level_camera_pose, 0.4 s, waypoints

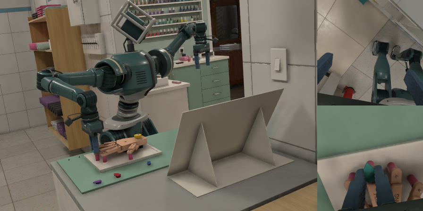R -304 459 1330, 0 100 2, -51 -1 86, 15. L 226 251 1996, 0 100 0, -58 0 -81, 110. Base. Camera 529, -2 22 97, 99 11 0
R424615582500600502449499586015 L556563749500600500442500419110 B500500500

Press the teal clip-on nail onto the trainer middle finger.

R424614582500600502449498586030
